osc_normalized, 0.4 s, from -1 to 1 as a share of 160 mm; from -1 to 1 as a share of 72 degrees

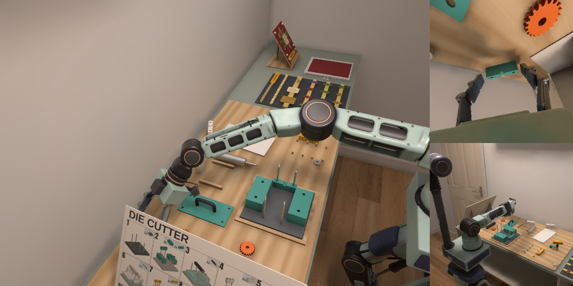R 794 298 865, 38 52 -76, -81 58 -1, 98. Base. Camera 338 681 1657, 35 -67 -65, -90 -43 -4

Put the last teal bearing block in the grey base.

[-0.003, 0.002, -0.003, 0.000, 0.000, 0.000, 0.18, 0.000, 0.000, 0.000]
